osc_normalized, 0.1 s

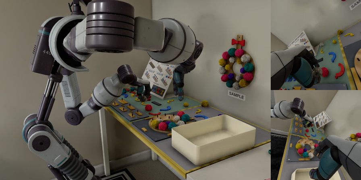R 440 -380 260, 0 0 -100, 50 86 0, 49, tips 21 23 153, 33 93 154, 9 93 154. L 493 64 110, 16 24 -96, -88 -40 -25, 22, tips 21 -38 153, 33 -80 154, 9 -81 154. Base. Camera -213 -1272 620, 42 86 -29, 89 -45 -5

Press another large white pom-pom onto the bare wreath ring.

[0.000, 0.000, 0.000, 0.000, 0.000, 0.000, 0.17, 0.000, 0.000, 0.000, 0.000, 0.000, 0.000, 0.000, 0.000, 0.000, -0.044, -0.145, -0.001, -0.004, -0.001, -0.006, 0.87, 0.000, 0.000, 0.000, 0.000, 0.000, 0.000, 0.000, 0.000, 0.000, 0.000, 0.000, 0.000]
